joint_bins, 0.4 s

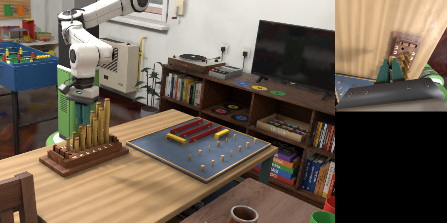R joints 91 74 -94 77 76 -83 -125, 663 -521 186, 0 1 -100, -92 -40 0, 12. Torso joints 541. Base. Camera 1621 -1225 658, -61 72 -33, 74 66 8

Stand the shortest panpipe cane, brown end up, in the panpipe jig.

141 114 115 117 119 145 110 1 128 128 128 128
